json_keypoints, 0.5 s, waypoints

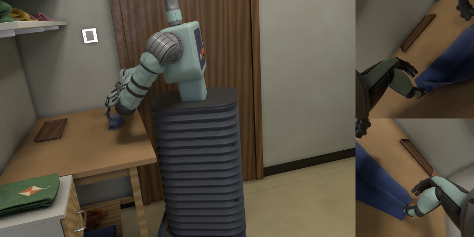R 482 -241 55, 3 1 -100, 93 36 3, 41, tips 12 13 104, 18 66 106, 3 67 105. L 410 -61 56, 3 1 -100, -93 -35 -3, 41, tips 13 -13 104, 18 -66 105, 4 -66 105. Base. Camera -211 1416 534, 18 -93 -32, -98 -16 -11
{"right": {"points": [478.6, -241.6, 175.1, 453.3, -251.6, 54.2, 510.5, -229.6, 56.0], "thumb": [12.3, 12.5, 104.3], "index": [17.6, 66.3, 105.6], "middle": [3.4, 66.7, 105.1]}, "left": {"points": [406.2, -62.1, 175.9, 381.3, -71.6, 54.9, 438.4, -49.9, 56.9], "thumb": [12.6, -12.6, 104.2], "index": [17.6, -66.1, 105.2], "middle": [3.7, -66.5, 105.3]}, "base": [0.0, 0.0, 0.000]}

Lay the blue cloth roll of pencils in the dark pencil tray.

{"right": {"points": [489.1, -234.3, 179.4, 460.4, -245.4, 59.3, 518.1, -223.3, 59.4], "thumb": [12.5, 12.4, 104.2], "index": [17.6, 66.5, 105.6], "middle": [3.4, 66.8, 105.1]}, "left": {"points": [420.9, -59.0, 180.4, 392.4, -69.7, 60.3, 449.6, -48.1, 60.4], "thumb": [12.8, -12.3, 104.2], "index": [17.6, -65.5, 105.2], "middle": [3.7, -65.7, 105.3]}}
